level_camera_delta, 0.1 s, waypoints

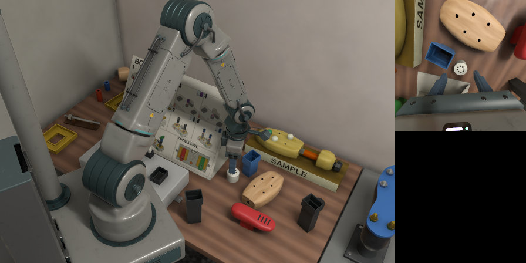R 125 979 909, 0 100 0, -23 0 -97, 64. Base. Camera 1059, 0 68 73, 100 -1 0

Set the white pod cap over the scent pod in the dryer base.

R502540498500500500500 B500500500
